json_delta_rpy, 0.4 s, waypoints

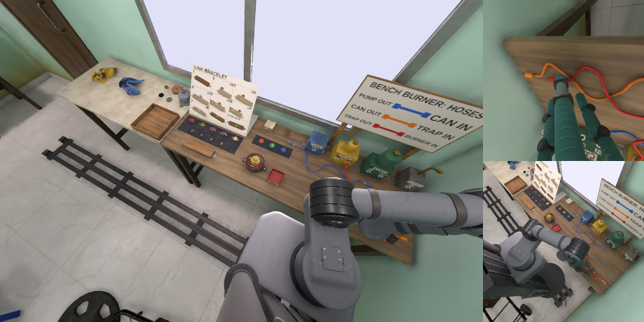R 369 -283 61, 34 -53 -78, -47 62 -63, 44. Base. Head 28 62. Camera -4 200 872, 42 22 -88, 47 -88 0

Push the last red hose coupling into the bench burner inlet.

{"arm": {"position": {"x": -5.7, "y": 1.4, "z": -7.1}, "rotation": {"roll": 6.8, "pitch": 2.3, "yaw": 6.9}}, "head": {"pan": 0.2, "tilt": 0.0}}
